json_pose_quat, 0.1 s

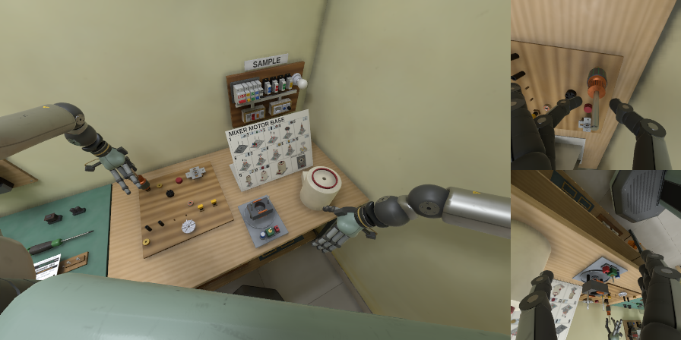R 400 -205 947, 11 46 -88, -97 25 1, 126, tips 0 -75 145, 23 74 147, 0 74 147, -23 74 146. L 540 585 963, 9 -18 -98, 82 57 -3, 40, tips 0 30 145, 23 -103 129, 0 -28 146, -23 -102 129. Base. Head 7 51. Camera 130 10 1572, 62 7 -78, 11 -99 0
{"right": {"position": [0.400, -0.205, 0.947], "rotation": [0.191, -0.593, 0.767, 0.151], "gripper": 0.126, "thumb": [0.000, -0.075, 0.145], "index": [0.023, 0.074, 0.147], "middle": [0.000, 0.074, 0.147], "ring": [-0.023, 0.074, 0.146]}, "left": {"position": [0.540, 0.585, 0.963], "rotation": [0.083, 0.461, 0.881, -0.058], "gripper": 0.040, "thumb": [0.000, 0.030, 0.145], "index": [0.023, -0.103, 0.129], "middle": [0.000, -0.028, 0.146], "ring": [-0.023, -0.102, 0.129]}, "base": [0.000, 0.000, 0.000], "head": [0.115, 0.890]}

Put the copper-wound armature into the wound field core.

{"right": {"position": [0.400, -0.206, 0.947], "thumb": [0.000, -0.076, 0.145], "middle": [0.000, 0.074, 0.146]}, "left": {"position": [0.540, 0.584, 0.942], "rotation": [0.084, 0.462, 0.881, -0.057], "thumb": [0.000, 0.030, 0.144], "ring": [-0.023, -0.102, 0.128]}}
